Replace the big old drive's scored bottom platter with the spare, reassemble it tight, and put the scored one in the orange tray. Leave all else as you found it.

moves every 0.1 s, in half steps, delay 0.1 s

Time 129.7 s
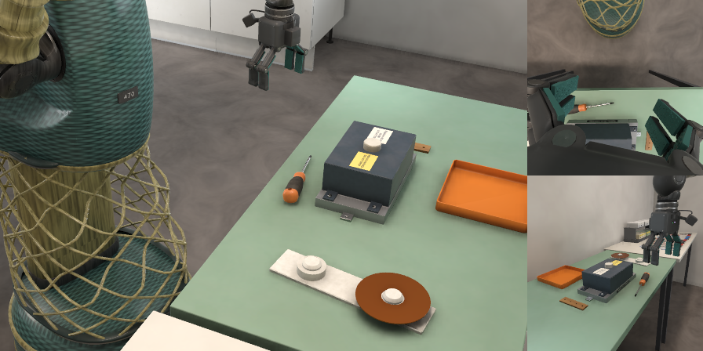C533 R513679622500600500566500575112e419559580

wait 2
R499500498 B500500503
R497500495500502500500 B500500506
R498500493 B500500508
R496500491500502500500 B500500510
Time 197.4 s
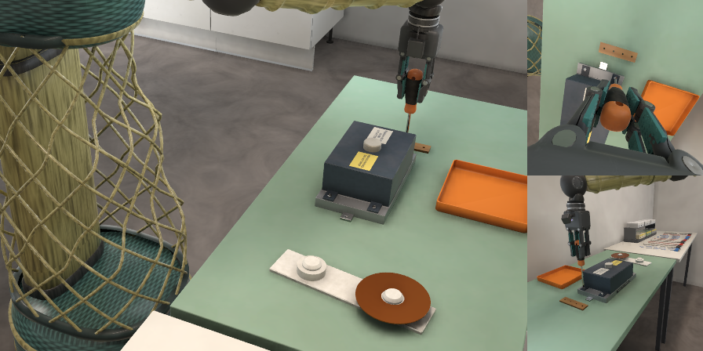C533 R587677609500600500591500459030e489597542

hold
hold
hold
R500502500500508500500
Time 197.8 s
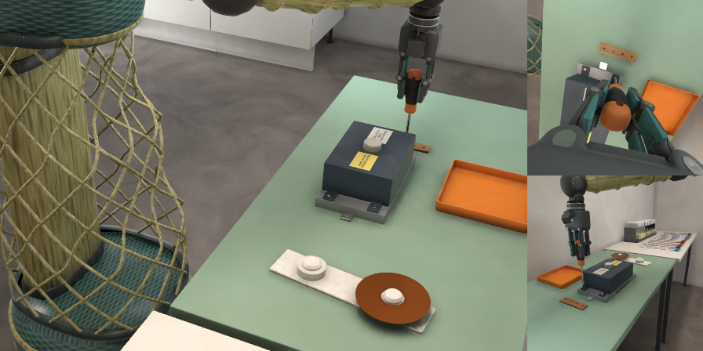C533 R587677609500600500591500459030e489597542

R500504502500512500500
R500504502500490500500
R500504500500460502500e501504502
R500504498500430502500
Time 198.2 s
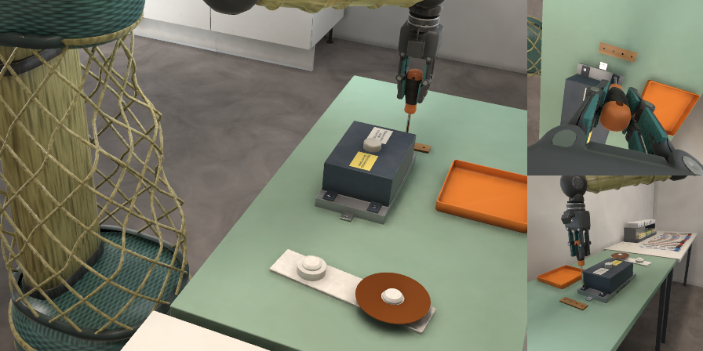C533 R587677609500600500593500463030e490596542

R500504500500408500500e500504500
R500504500500398500500e498506500
R500504500500398500500e498506500
R500504500500398500500
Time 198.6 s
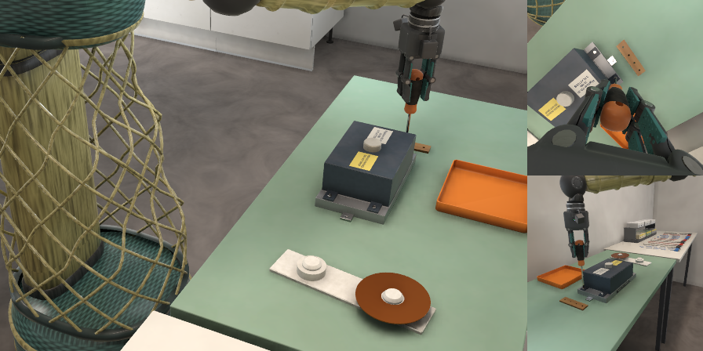C533 R588677609500600500595500530030e490597542

R500504500500398500500e500500500
R500504500500396500500e500502500
R500504500500396500500e500500500
R502504500500396500500e501504502
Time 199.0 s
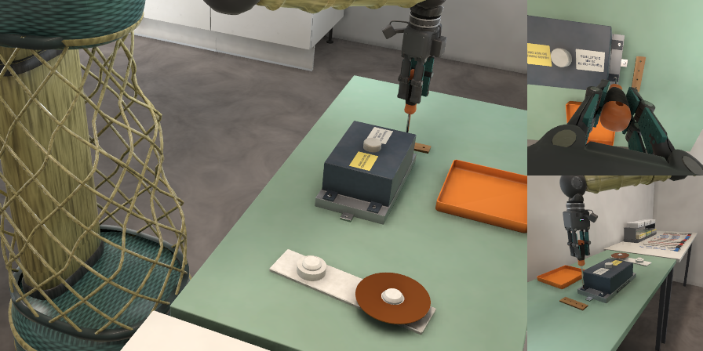C533 R588677609500600500548500588030e490596543

R501504502498398500500
R500504502498398500500e501500502
R500504500500396500500e500506500
R500504500500396500500
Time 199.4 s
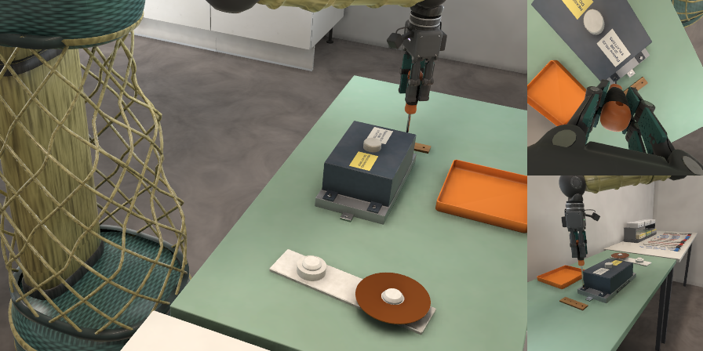C533 R588677609500600500473500596030e490596543

R500504500500398500500e498504500
R500504502500398500500
R501504502500398500500e498502500
R500504502500398500500e500506500
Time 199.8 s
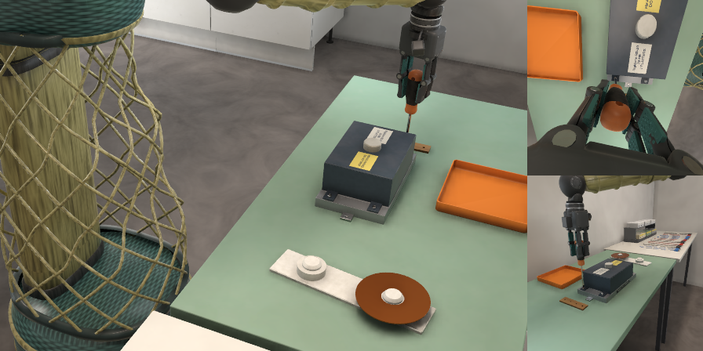C533 R588677609500600500413500550030e490596543

R500504502500398500500
R500504502500398500500e500502500
R498504501500398500500
R498504501500398500500e497504497
